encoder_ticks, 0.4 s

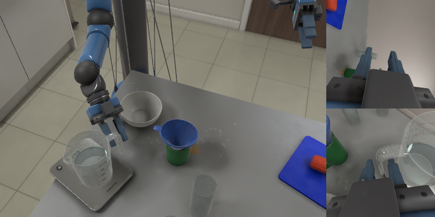R joints 33 18 84 31 -54 -45, 652 -477 1010, 82 -4 -57, 3 -99 11, 30. L joints 1 37 80 47 -57 37, 796 94 1230, 76 -60 -26, 9 -30 95, 36. Torso joints 783. Camera 1163 -662 1760, -54 37 -75, 56 83 0
2425,2248,3000,2400,1429,1531,30,2062,2467,2958,2587,1401,2470,36,783

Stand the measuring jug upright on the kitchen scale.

2461,2186,3152,2400,1333,1551,30,2062,2468,2956,2587,1402,2469,36,783
